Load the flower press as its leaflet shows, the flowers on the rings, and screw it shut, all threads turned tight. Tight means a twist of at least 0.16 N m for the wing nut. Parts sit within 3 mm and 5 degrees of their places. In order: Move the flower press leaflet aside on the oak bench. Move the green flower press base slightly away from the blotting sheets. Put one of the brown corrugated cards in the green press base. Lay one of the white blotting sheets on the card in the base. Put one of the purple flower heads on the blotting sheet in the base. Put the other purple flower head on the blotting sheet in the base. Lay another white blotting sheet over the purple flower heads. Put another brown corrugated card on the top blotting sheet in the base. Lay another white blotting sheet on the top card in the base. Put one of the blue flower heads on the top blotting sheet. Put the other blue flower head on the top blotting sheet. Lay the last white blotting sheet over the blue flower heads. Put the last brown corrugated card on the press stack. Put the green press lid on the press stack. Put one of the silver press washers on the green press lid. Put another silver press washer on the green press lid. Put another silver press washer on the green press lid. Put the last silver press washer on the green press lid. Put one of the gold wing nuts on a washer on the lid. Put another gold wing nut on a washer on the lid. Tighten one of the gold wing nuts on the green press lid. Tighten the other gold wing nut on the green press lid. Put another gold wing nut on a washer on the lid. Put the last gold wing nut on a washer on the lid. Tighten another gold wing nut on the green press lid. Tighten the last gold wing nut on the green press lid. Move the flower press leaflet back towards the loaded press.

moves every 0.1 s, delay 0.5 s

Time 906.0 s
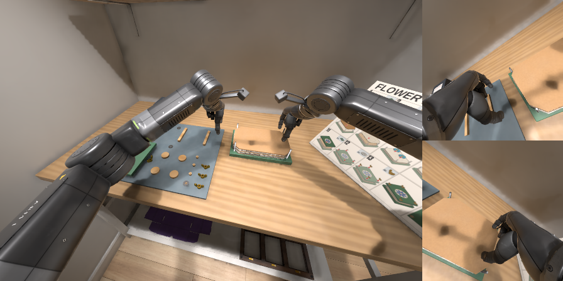C541 R570586362493600502518500598043t515507625i515586626m506544574r490541566l479539560e617550275 L509586373507600499482500402043t515493624i515414625m506456574r490460566l479461560e439562303 E500530

hold
hold
hold
hold
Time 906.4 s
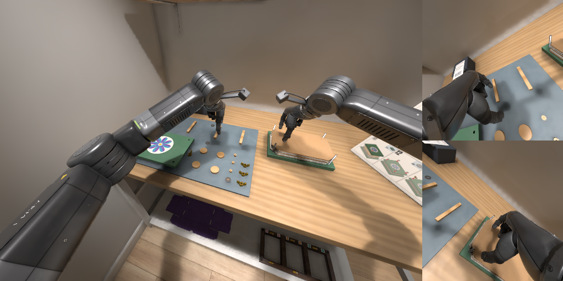C541 R572585362494600502518499598043t515507625i515586626m506544574r490541566l479539560e622550275 L511586373508600499482500402043t515493624i515414625m506456574r490460566l479461560e444562304 E500530

hold
hold
hold
R493499498t500501500i500498500 L493499499t500498500i500501500
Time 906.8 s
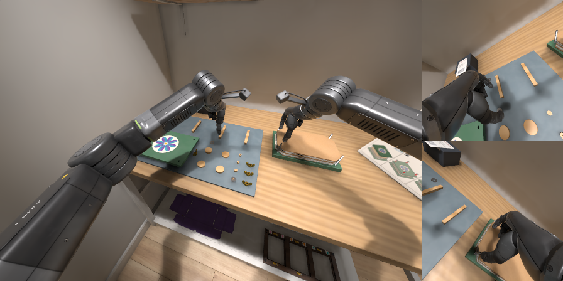C541 R572586362493600502518500598043t515507625i515586626m506544574r490541566l479539560e619550275 L511586373507600499482500402043t515493624i515414625m506456574r490460566l479461560e441562304 E500530

R483498497500501500500t500502500 L483498499500501500500t500494500i500505500m500500499r500500499l500500499
R470498496t500504500i500496500m500500497r500500498l500500498 L469499500t500498500i500502500m500500501r500499500l501500500
R460498496500502500500t499500500i500499500m500499500r500499500l501500500 L459499500500502500500m500500501r500500501
R450499494500503500500t500503500i500496500m500500499r500500499l500500499 L449499500500503500500r500500501
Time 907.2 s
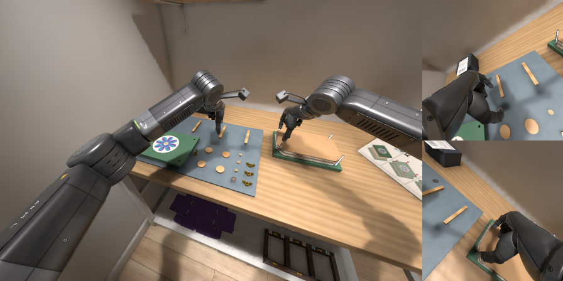C541 R572586362493600502518499598043t515507625i515586626m506544574r490541566l479539560e620550275 L511586373507600499482500402043t515493624i515414625m506456574r490460566l479461560e442562304 E500530

R445499493t500499500i500501500m500500502r500500501l500500501e472494525 L444498500500503500500
R443499493500503500500e466492527 L441499501500503500500
R442498493501503500500t500499500m500500501e462491527 L441499501500503500500
R441498493501503500500 L441498500500503500500
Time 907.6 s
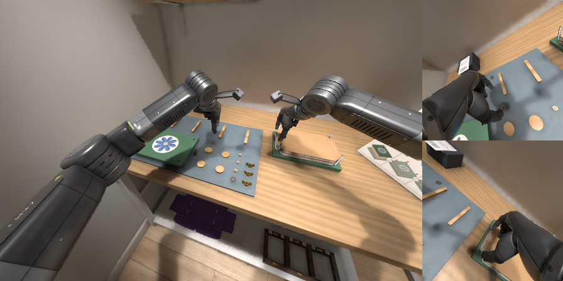C541 R566586361493600502519500598040t515509625i515584626m506544573r490541565l479539559e617550277 L505586373507600499481500402038t515489624i515417625m506456574r490460566l479461559e437563303 E500530

R442499493500503500500 L441499500500503500500e463502483
R442499493500503500500 L440499500500503500500e465501482
R443499493500503500500 L440499501500503500500e469500482
R442498493500503500500 L441498500500503500500
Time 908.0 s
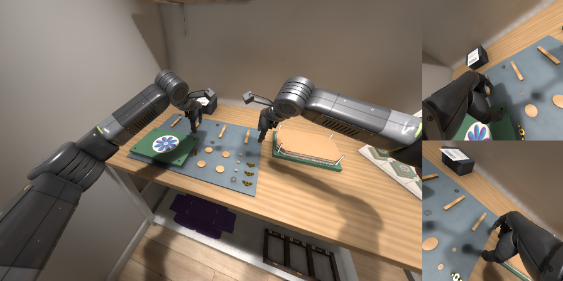C541 R546586359493600502522500597039t515510625i515583626m506543574r490540566l479539559e608547286 L485586373507600499478500402039t515490624i515416625m506456575r490460566l479461560e421566300 E500530

R443499493500503500500 L441498500500503500500
R443499493500503500500 L442499501500503500500
R445501493500503500500e445498508 L443500501500503500500
R452507494501503500500e452500504 L452507500500503500500
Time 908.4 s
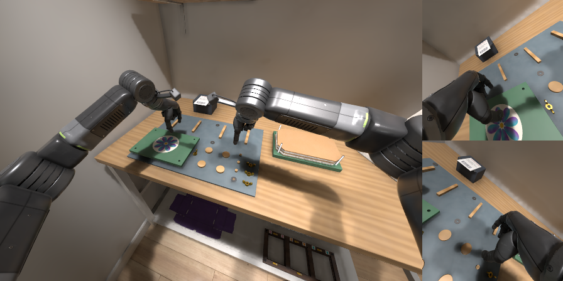C541 R524586357493600503527499596039t515509625i515584626m506543574r490540566l479539559e592545296 L462586374507600499474501404039t515490624i515416625m506456575r490460566l479461560e406567293 E500530

R463514495 L462514499
R480518497 L479518499501501501500
R493516498 L492516500
R501510499 L500510500
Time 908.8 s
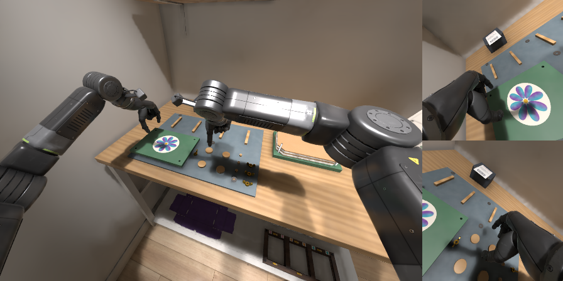C541 R501586354494600503531499595039t515509625i515584626m506543574r490540566l479539559e571544302 L438586374507600499470501405039t515490624i515416625m506456575r490460566l479461560e397567286 E500530

L502503499500500500500
hold
hold
hold
